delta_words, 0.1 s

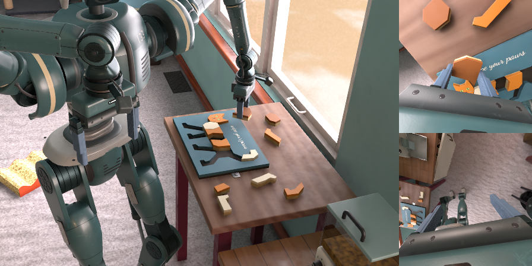R -159 575 796, 0 100 0, -69 0 -72, 110. L 186 994 1607, 1 100 1, -38 1 -92, 56. Base. Camera 1070, 2 56 83, 100 -3 0

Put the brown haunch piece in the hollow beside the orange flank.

R right 0 L left 18 down 1 near 44 tipnear 1 cw 12 close 5 B500500500
